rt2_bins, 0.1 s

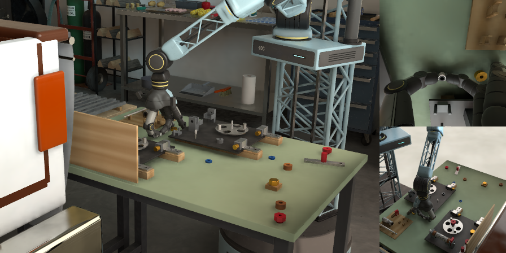R 716 -9 8, -1 0 -100, -95 -31 1, 14, tips 0 -21 157, 30 113 167, 0 16 159, -30 113 167. Base. Camera 1804 1549 674, -59 -75 -32, -79 61 2

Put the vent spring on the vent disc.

0 127 128 135 128 128 128 255 128 128 128 128 128 128 128 128 128 128 128 128 128 128 128
